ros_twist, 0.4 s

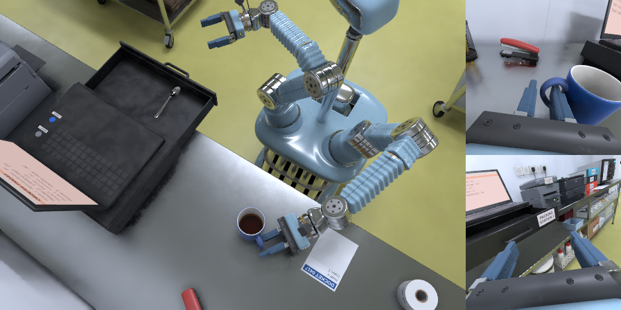R 146 -447 80, 76 -64 -9, -65 -76 -2, 94. L 662 97 54, 80 -54 -25, -56 -83 0, 26. Camera 804 149 1037, -31 -25 -92, -56 83 -4

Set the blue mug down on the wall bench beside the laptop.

right_twist: {linear: {x: 0.000, y: 0.000, z: 0.000}, angular: {x: 0.00, y: 0.00, z: 0.00}}
right_gripper: {position: 0.094}
left_twist: {linear: {x: 0.001, y: 0.000, z: 0.003}, angular: {x: 0.00, y: 0.00, z: 0.00}}
left_gripper: {position: 0.000}
